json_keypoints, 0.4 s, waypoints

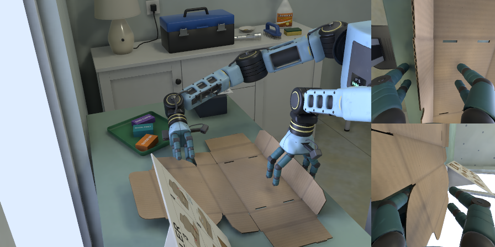R 622 -106 46, 12 91 -39, 5 39 92, 60, tips 19 -38 131, 19 38 131, -19 37 131, -19 -38 131. L 365 38 31, 15 0 -99, 99 0 15, 90, tips 19 53 131, 19 -53 131, -19 -53 131, -19 53 131. Base. Camera 841 806 661, -22 -86 -46, -96 27 -6
{"right": {"points": [607.4, -215.6, 93.6, 619.6, -121.7, 9.8, 623.6, -90.7, 82.9], "thumb": [18.6, -37.9, 131.0], "index": [18.6, 37.8, 131.1], "middle": [-18.6, 37.5, 131.0], "ring": [-18.6, -38.2, 130.8]}, "left": {"points": [347.8, 37.2, 149.8, 419.5, 37.4, 39.0, 310.9, 37.7, 23.1], "thumb": [18.5, 52.9, 131.2], "index": [18.6, -53.0, 130.9], "middle": [-18.6, -53.3, 130.9], "ring": [-18.6, 53.4, 131.1]}, "base": [0.0, 0.0, 0.000]}

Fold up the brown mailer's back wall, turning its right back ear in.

{"right": {"points": [607.5, -215.6, 93.7, 619.6, -121.8, 9.8, 623.7, -90.7, 83.1], "thumb": [18.6, -37.9, 131.3], "index": [18.6, 38.1, 131.1], "middle": [-18.6, 37.8, 131.1], "ring": [-18.6, -37.7, 130.9]}, "left": {"points": [383.4, 22.0, 163.4, 426.8, 21.9, 38.9, 317.9, 22.6, 48.9], "thumb": [18.6, 52.8, 130.5], "index": [18.6, -52.7, 130.8], "ring": [-18.6, 53.3, 131.2]}, "base": [-0.1, 0.0, 0.000]}
